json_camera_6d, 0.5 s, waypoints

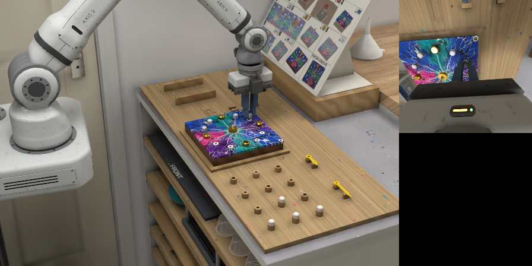R 137 -58 1831, 1 86 50, 92 -21 33, 11. Base. Camera 952, -2 -86 -51
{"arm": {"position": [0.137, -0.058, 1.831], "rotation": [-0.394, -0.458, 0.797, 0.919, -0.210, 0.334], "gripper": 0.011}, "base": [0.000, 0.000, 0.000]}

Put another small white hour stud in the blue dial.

{"arm": {"position": [0.138, -0.049, 1.836], "rotation": [-0.393, -0.457, 0.798, 0.919, -0.209, 0.334], "gripper": 0.000}, "base": [0.000, 0.000, 0.000]}
